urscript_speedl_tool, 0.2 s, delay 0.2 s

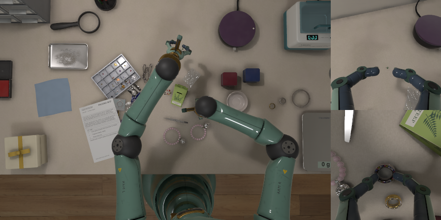R 130 909 40, 0 100 0, -20 0 98, 18, tips 0 -15 95, 0 14 96. L 58 799 255, 27 70 66, 92 1 -39, 15, tips 0 13 84, 0 -13 85. Camera 924, 1 100 4, 100 -1 0

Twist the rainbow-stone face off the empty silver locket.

speedl(in_tool([0.001, -0.002, 0.000, 0.02, -0.03, -0.57]), a=5) # right
rq_move(246) # right
set_thumb([0.000, 0.000, 0.000]) # right
set_index([0.000, 0.000, 0.000]) # right
speedl(in_tool([0.000, 0.000, 0.000, 0.00, 0.00, 0.00]), a=5) # left
rq_move(211) # left
set_thumb([0.000, 0.000, 0.000]) # left
set_index([0.000, 0.000, 0.000]) # left
